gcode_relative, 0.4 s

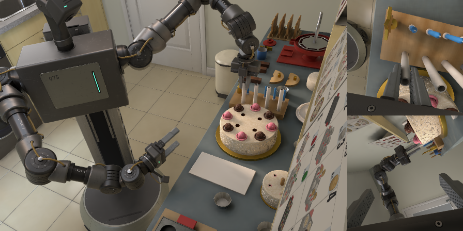R 365 321 961, -48 86 18, -36 0 -93, 110. L 157 675 964, 0 0 -100, 65 76 0, 15. Base. Camera 1135 226 1758, -74 10 -66, 22 97 -10

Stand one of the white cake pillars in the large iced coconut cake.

T2 G91 G1 X0.8 Y-0.5 Z31.8 A0.0 B0.0 C0.0 S0.0
